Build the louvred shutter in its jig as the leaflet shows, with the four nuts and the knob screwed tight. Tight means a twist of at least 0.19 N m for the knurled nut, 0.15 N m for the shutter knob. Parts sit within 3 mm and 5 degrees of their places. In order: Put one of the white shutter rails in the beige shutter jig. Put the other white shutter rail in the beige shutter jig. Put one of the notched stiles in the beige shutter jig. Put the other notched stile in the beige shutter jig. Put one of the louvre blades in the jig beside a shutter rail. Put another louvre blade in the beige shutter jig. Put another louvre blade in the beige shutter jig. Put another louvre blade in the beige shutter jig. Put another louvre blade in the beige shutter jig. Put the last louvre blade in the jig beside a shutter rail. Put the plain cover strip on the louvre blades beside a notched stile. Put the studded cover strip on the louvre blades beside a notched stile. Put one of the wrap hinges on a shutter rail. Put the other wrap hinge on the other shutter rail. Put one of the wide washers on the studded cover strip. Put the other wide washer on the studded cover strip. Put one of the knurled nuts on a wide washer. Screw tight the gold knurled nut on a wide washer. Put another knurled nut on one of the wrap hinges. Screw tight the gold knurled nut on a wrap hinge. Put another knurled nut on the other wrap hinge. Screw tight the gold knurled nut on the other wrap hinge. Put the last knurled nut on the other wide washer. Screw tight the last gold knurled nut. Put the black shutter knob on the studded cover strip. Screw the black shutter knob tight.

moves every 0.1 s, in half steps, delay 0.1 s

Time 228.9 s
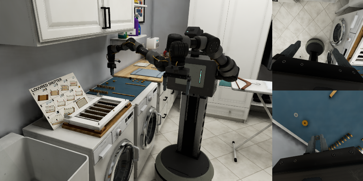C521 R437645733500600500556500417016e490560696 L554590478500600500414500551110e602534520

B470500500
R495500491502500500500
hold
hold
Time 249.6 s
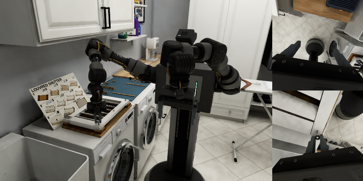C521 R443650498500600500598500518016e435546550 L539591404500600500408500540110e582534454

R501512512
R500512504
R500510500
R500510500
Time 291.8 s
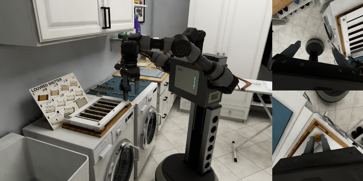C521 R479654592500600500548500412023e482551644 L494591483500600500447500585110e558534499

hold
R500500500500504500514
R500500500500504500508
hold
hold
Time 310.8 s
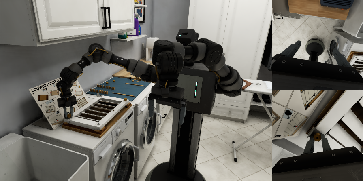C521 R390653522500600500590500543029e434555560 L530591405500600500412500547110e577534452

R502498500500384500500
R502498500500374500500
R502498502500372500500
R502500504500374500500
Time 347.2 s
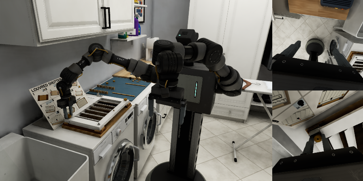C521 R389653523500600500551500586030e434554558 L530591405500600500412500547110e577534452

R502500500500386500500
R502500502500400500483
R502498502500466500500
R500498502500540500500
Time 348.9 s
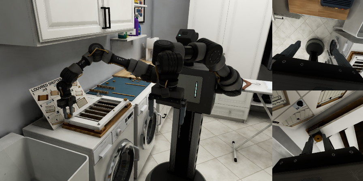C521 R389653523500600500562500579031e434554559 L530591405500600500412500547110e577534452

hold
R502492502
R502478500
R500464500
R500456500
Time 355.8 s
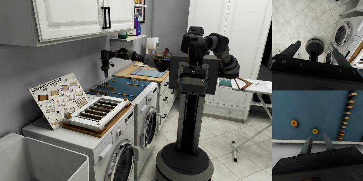C521 R421652728500600500485500401038e474580682 L574591475500600500408500539110e617534526

R498530502
hold
hold
hold
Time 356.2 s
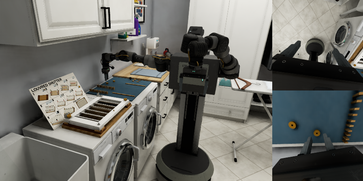C521 R420658729500600500481500402038e474584683 L574591475500600500408500539110e617534526

R504514502
R506530503
R504538500
R500536502502500500500
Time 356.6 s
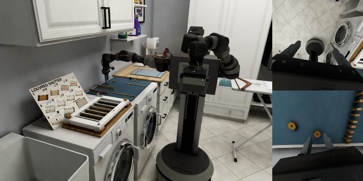C521 R421661729500600500481500402038e475585684 L574591475500600500408500539110e617534526

R500530500
R500522498
hold
hold
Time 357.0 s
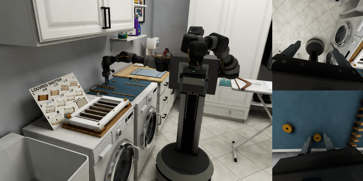C521 R421667729500600500481500402038e475587685 L574591475500600500408500539110e617534526

hold
R502500500500500502479
hold
hold
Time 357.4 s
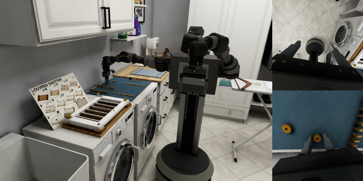C521 R421667729500600500481500402028e475587685 L574591475500600500408500539110e617534526

hold
hold
R500498500500500500491
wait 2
R500500500
hold
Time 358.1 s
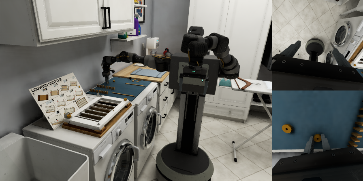C521 R421667730500600500481500402025e476587685 L574591475500600500408500539110e617534526

hold
R500476500
R502452500e502468496
R502426500e502452496
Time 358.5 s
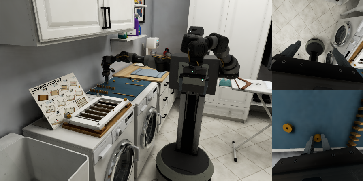C521 R421665730499600500481500402025e475587685 L574591476500600500408500539110e617534526

R503416494500498500500e503444492
R504422480498478500500
R506438462498454498500
R506454444500434498500
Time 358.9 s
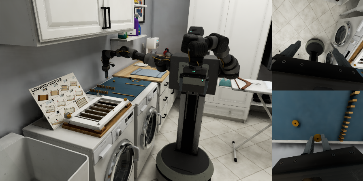C521 R421649727500600500491500400025e476575684 L574591475500600500408500539110e617535526

R506468430500424500500
R508480414498420500500
R509488404498420500500
R509494400500418500500
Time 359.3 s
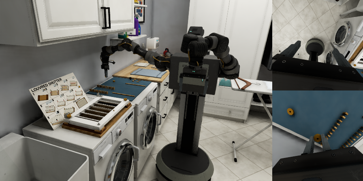C521 R423643712500600501543501410025e481559684 L574591475500600500408500539110e617535526

R509498404500418500500
R509500406498420500500
R509500408498420500500
R509500408498420500500
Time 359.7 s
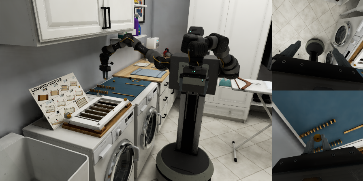C521 R424643692500600500586501448025e484548680 L574591475500600500408500539110e617535526

R509498408500420498500
R509498406500418498500
R509500408500420500500
R509500408498420500500
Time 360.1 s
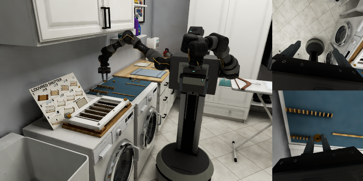C521 R426643674500600501600500504025e484541673 L574591475500600500408500539110e617535526

R508500410498420500500
R509500408498418500500
R509498408500420500500
R509498408500420500500
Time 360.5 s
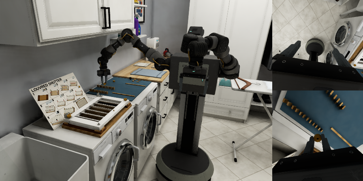C521 R427643655500600500582500558025e482537664 L574591475500600500408500539110e617535526

R509498408500420500500e489482436
R509500400498420500500e490484430
R508500392498424500500
R510502392500426500500
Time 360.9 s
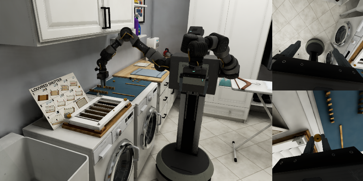C521 R429643635500600500538500593025e480533651 L574591475500600500408500539110e617534526

R509504404500430500500
R506506430498438500500
R503506452498450500500
R503508472500464500500
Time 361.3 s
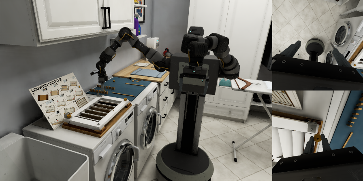C521 R430645617500600501491499600025e478532637 L574591475500600500408500539110e617535526

R502510480500476500500
hold
R500502496498496500500
hold
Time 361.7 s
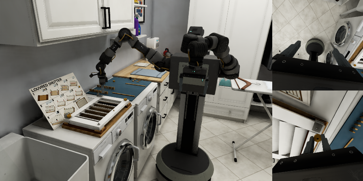C521 R430646614500600501477499597025e477533633 L574591475500600500408500539110e617535526

R502498502500500500500
hold
R494502499
R480510496
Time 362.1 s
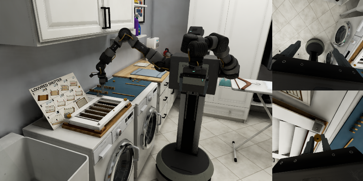C521 R430646614500600500476500597025e477533633 L574591475500600500408500539110e617535526

R472518495
R476520497
R486518498
R494512499
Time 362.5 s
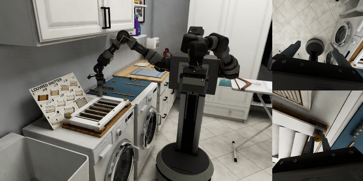C521 R426650613500600500477500597025e474537632 L574591475500600500408500539110e617535526

R500508500
R502508500
R502510500
R500510500
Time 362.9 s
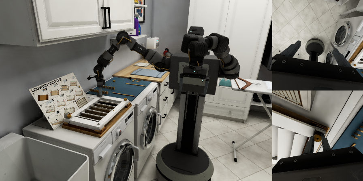C521 R425652613500600500476500597025e473539631 L574591475500600500408500539110e617535526

R500506500
hold
R500504500
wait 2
R500504500500546500500
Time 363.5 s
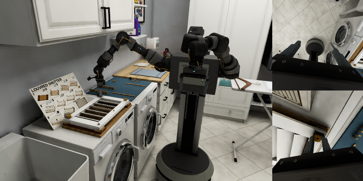C521 R425652613500600500477500597025e472540631 L574591475500600500408500539110e617535526

R500504500500592500500
R500504500500616500500e492516531
R500504500500620500500
R500504500500620500500
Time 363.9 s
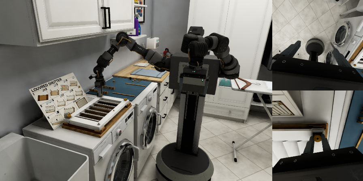C521 R425652613500600500526500597025e471542636 L574591476500600500408500539110e617535526

R500504500500612500500
R500504500500572500500
R500504500500532500500
hold
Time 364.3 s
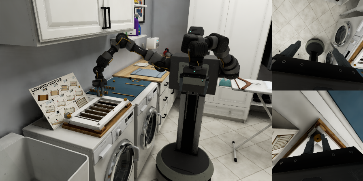C521 R425652614500600501583500556025e470545642 L574590476500600500408500539110e617535526

hold
R502502498500458500515e504488486
R504502496500416500506
R504502496500394500500
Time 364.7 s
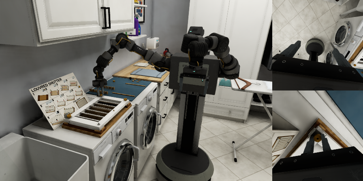C521 R425652614500600501579500561025e470545641 L574590476500600500408500539110e617535526

R502500498500392500500
R502498502500392500500e510482467
R502498504500392500500
R502498504500394500500
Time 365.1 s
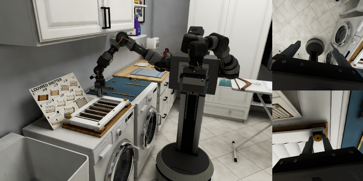C521 R426653613500600501516499599031e472541635 L574591475500600500408500539110e617535526

R500498502500408500487
R500498500500486500500
R500500498498568500500
R500500498498616500500e492512533
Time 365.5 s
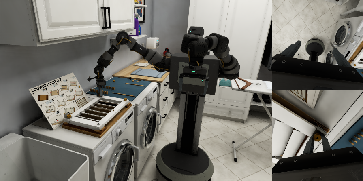C521 R426653614500600501464499593025e473539630 L574591475500600500408500539110e617535526

R500500498500628500500
R500500498500628500492
R498500496500628500500
R498500498500628500500
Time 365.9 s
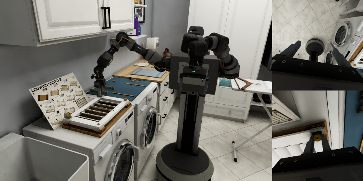C521 R426653613500600500546500589025e471542637 L574591475500600500408500539110e617534526

R498500498500610500514
R500500498500526500506e500502504
R502500500500436500500
R504500500500384500500
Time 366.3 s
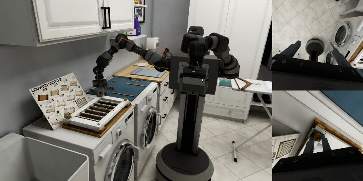C521 R425653613500600500590500543031e470546642 L574590476500600500408500539110e617534526

R502500500500374500500
R502498502500372500500e512476465
R502500504500374500500
R502498504498372500500
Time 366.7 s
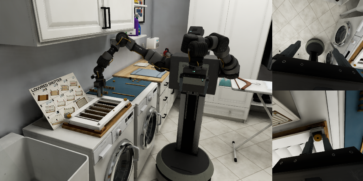C521 R426653613500600501528499596030e471542636 L574591475500600500408500539110e617534526

R500498502498390500487
R500498500500472500500e503496488
R500500498500564500500
R500500498500616500500
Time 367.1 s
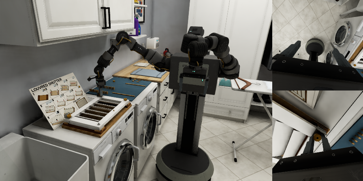C521 R426653614500600500465500594025e473539631 L574591475500600500408500539110e617535526

R500500498500626500500
R500500498500628500492e490518533
R498500498500628500500
R498500498500626500500
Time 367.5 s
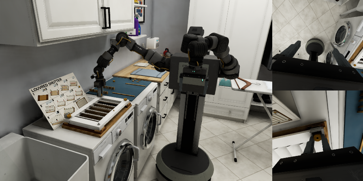C521 R426653613500600500547500588025e471542638 L574591475500600500408500539110e617534526

R498500498500610502514
R500500498500528500506
R502500500500436500500e506484481
R502500500500384500500
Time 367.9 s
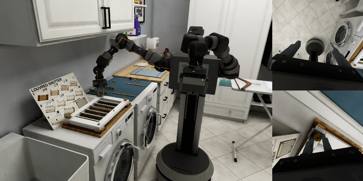C521 R426653613500600501590500543036e470546643 L574590476500600500408500539110e617534526

R504498500500372500500
R504498502500374500500
R502500504500372500500e510480463
R500500504498374500500
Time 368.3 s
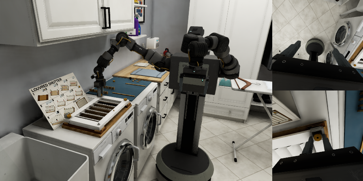C521 R426653613500600501527499596031e471541636 L574591475500600500408500539110e617534526

R500500502500390500487
R500498500500468500500
R502500498500556500500
R500500498498608500500e493512529
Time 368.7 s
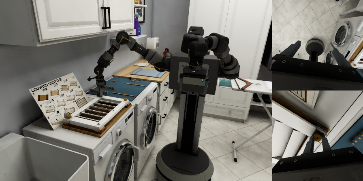C521 R426653614500600501464499593025e473539631 L574591475500600500408500539110e617534526

R500500498498618500500
R500500498500620500493
R498498498500620500500
R498498498500616500500
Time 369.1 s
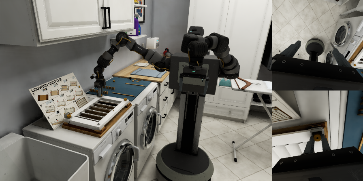C521 R426653613500600500541500591023e471542637 L574591475500600500408500539110e617534526

R498498498500608500500
R498498498500572500500
hold
hold
